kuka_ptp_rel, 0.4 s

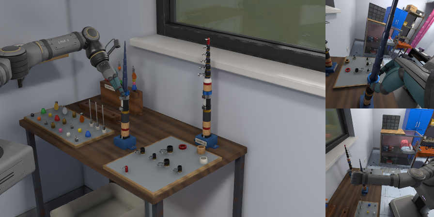R joints -23 87 -88 40 42 95 134, 589 -134 207, 27 -38 -89, -82 -57 0, 14, tips 13 21 104, 13 57 105, 5 38 54. Torso joints 563. Base. Camera -677 -905 748, 83 41 -38, 43 -90 -2

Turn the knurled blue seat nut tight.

PTP_REL {A1 -8.86, A2 -0.69, A3 0.11, A4 15.44, A5 -0.43, A6 -11.87, A7 -10.87}
GRIP(18.7)
SET_thumb({thumb_x -0.4, thumb_y -5.4, thumb_z 0.1})
SET_index({index_x -0.3, index_y 4.9, index_z 0.2})
SET_middle({middle_x 0.0, middle_y 1.0, middle_z -0.5})
